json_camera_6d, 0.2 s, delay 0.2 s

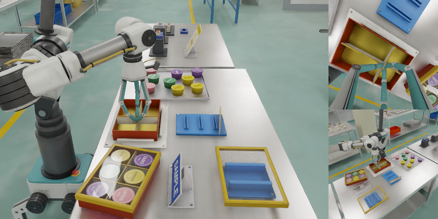R -92 27 1048, 2 89 46, -4 46 -89, 0, tips 0 -4 198, 4 5 198, -3 5 198. Base. Camera 598, -1 -87 -50
{"arm": {"position": [-0.092, 0.027, 1.048], "rotation": [0.999, 0.000, -0.045, -0.040, 0.463, -0.885], "gripper": 0.000, "thumb": [0.000, -0.004, 0.198], "index": [0.004, 0.005, 0.198], "middle": [-0.003, 0.005, 0.198]}, "base": [0.000, 0.000, 0.000]}

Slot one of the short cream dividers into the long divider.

{"arm": {"position": [-0.092, 0.027, 1.046], "rotation": [0.999, 0.004, -0.043, -0.040, 0.461, -0.887], "gripper": 0.000, "thumb": [0.000, -0.005, 0.198], "index": [0.004, 0.006, 0.198], "middle": [-0.003, 0.006, 0.198]}, "base": [0.000, 0.000, 0.000]}
